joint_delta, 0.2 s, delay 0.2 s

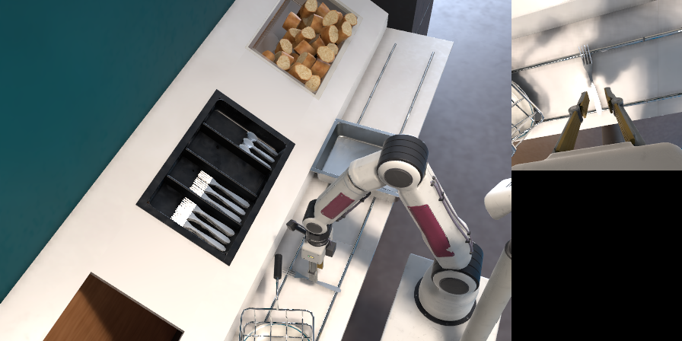R joints -5 22 131 0 27 5, 388 32 65, 0 0 -100, -1 -100 0, 37. Camera 89 902 1643, 31 -56 -77, -91 -41 -6

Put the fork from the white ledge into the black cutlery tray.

R488540505499455513500
